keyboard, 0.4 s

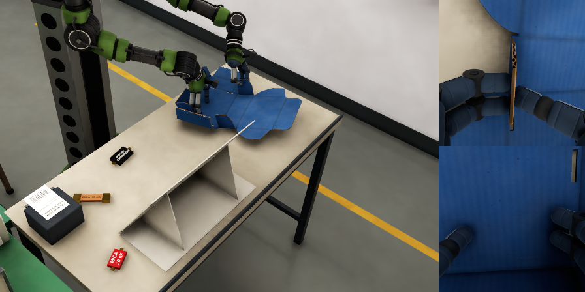R 0 1192 1448, 19 98 -9, -33 -2 -94, 75, tips 0 -47 145, 12 45 147, -12 44 145. L 151 1168 1557, 29 89 -34, -44 -19 -88, 0, tips 0 7 128, 12 -8 130, -12 -8 130. Base. Camera 2012, 4 69 72, 100 -5 0

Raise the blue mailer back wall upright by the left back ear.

R> x1 L> a16 f2 w4 k1 q1 l12
